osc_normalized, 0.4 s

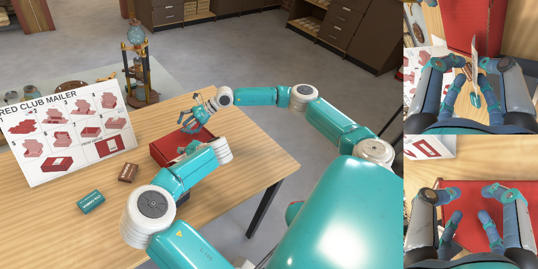R 668 -159 114, 47 55 -69, -71 -23 -66, 38, tips 0 -27 123, 28 0 124, 0 24 123, -27 0 124. L 530 -23 166, 66 -15 -74, -67 -57 -48, 24, tips 0 19 123, 19 0 123, 0 -19 123, -18 0 124. Base. Camera 155 420 861, 41 -57 -71, -76 -64 8

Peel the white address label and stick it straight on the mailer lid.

[0.013, 0.015, 0.002, 0.106, 0.103, -0.622, 0.23, 0.000, 0.015, 0.004, -0.018, 0.000, -0.001, 0.000, -0.010, 0.003, 0.009, 0.000, 0.002, -0.013, 0.467, 0.133, 0.034, 0.142, -0.042, 0.62, 0.000, 0.000, 0.000, 0.000, 0.000, 0.000, 0.000, 0.000, 0.000, 0.000, 0.000, 0.000, 0.000, 0.000, 0.000]
